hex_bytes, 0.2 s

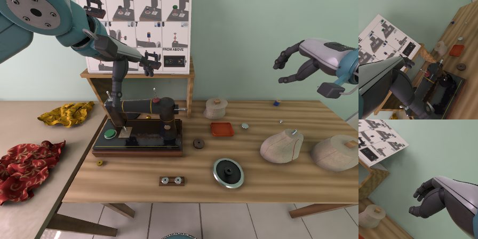R 295 170 355, -6 81 59, -9 -59 80, 26, tips 15 26 125, 24 67 125, 6 68 126. L -120 196 309, 0 100 1, -37 1 -93, 96, tips 15 30 112, 21 -124 113, 4 -124 114. Base. Head 0 46. Camera 539, 0 72 70, 100 0 0

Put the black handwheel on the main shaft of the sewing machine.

800800800800800800B9D800800800800800800800800800A567C9800823809832000800800800800800800800800800800800800800800
